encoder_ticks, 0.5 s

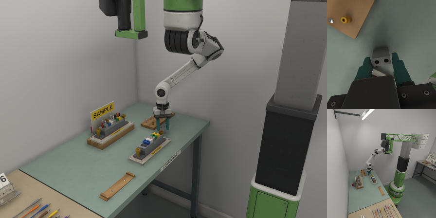R joints 90 76 -134 96 -114 50 -112, 571 -240 842, 0 0 -100, -74 -68 0, 42. Torso joints 605. Base. Camera -170 939 1614, 48 -77 -43, -85 -53 -1
3076,2911,523,3142,750,2616,772,42,605,0,0,2048

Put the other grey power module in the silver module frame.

3078,2912,523,3145,744,2613,777,30,605,0,0,2048
